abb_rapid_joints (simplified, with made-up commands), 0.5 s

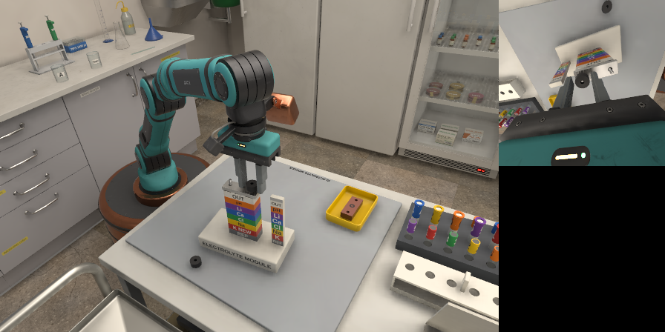R joints -1 37 36 0 106 -118, 973 14 198, 0 0 -100, -88 -48 0, 33. Camera 1478 -254 649, -72 38 -58, 50 86 -7
MoveAbsJ [-0.9,37.0,36.2,0.0,106.2,-117.6], v10, fine, tool0;
g_MoveTo 33.2;

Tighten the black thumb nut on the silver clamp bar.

MoveAbsJ [-0.9,37.3,35.8,0.0,106.5,-125.7], v10, fine, tool0;
